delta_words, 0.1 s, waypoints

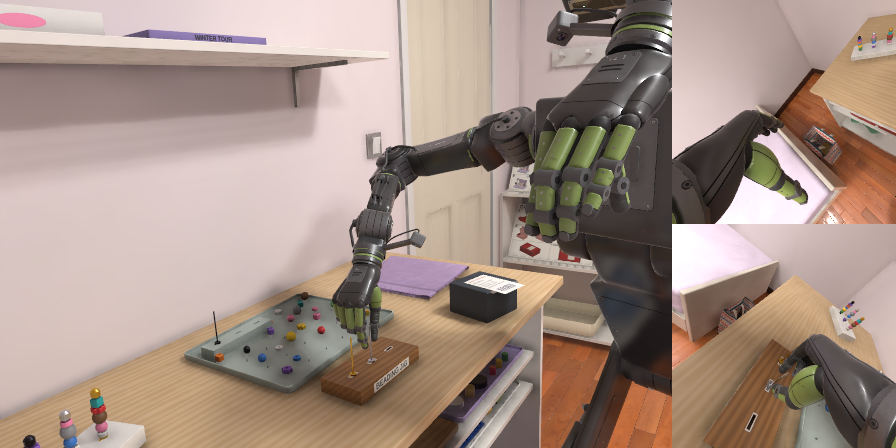R 32 433 916, 8 99 -9, -55 -3 -84, 9, tips 15 29 124, 15 62 126, 7 43 72, -10 41 65, -21 39 58. L 213 108 458, 0 100 0, 85 0 53, 96, tips 15 12 123, 21 -106 124, 4 -106 125, -13 -107 122, -28 -104 102. Base. Camera 511, -2 22 97, 100 7 0

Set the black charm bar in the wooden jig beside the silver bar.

R right 1 up 1 tipnear 1 tipleft 1 close 2t500503500i500501500m500500501r500500500l500500500 L right 0 tipaway 0 B500500501
